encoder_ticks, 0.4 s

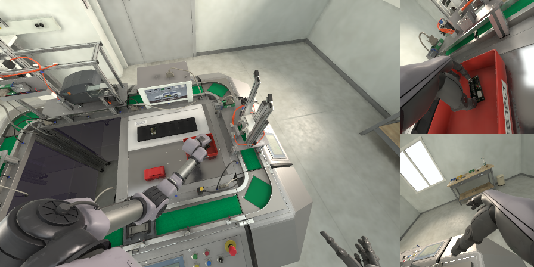R joints -28 32 127 -20 -43 123, 442 -377 299, 77 37 -51, 45 -89 3, 96, tips 15 -12 123, 26 105 124, 5 106 125, -16 106 122, -40 102 103. L joints 14 -2 63 -3 -34 -8, 571 261 3, 12 11 -99, -98 14 -10, 32, tips 14 -15 124, 23 -79 126, 5 -45 63, -12 -43 56, -28 -40 51. Torso joints 706. Base. Head 36 60. Camera 214 39 885, 41 29 -87, 59 -81 0
1730,2416,3495,1817,1557,3451,96,15,-12,123,26,105,124,5,106,125,-16,106,122,-40,102,103,2205,2027,2768,2009,1663,1952,32,14,-15,124,23,-79,126,5,-45,63,-12,-43,56,-28,-40,51,706,0,0,2048,2455,2730

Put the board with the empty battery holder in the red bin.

1730,2416,3495,1817,1557,3451,96,15,-12,123,26,105,124,5,106,125,-16,106,122,-40,102,103,2205,2027,2768,2008,1664,1952,39,14,-9,124,23,-83,126,5,-44,69,-12,-41,61,-28,-39,55,706,0,0,2048,2455,2730
